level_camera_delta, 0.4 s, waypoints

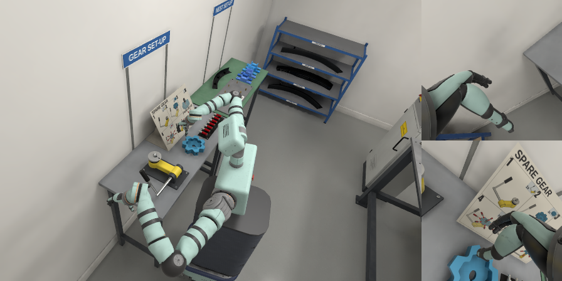R -4 1151 1221, 11 99 -9, -77 14 63, 47, tips 13 11 105, 18 70 106, 3 71 105. L -234 1057 607, 0 100 0, 97 0 -25, 81, tips 13 10 103, 18 -89 104, 3 -89 105. Base. Camera 1301, 11 69 71, 99 -15 0

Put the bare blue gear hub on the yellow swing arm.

R542556573496518495499t500499500i500498500m500498500 L500500500500500500500 B500500500
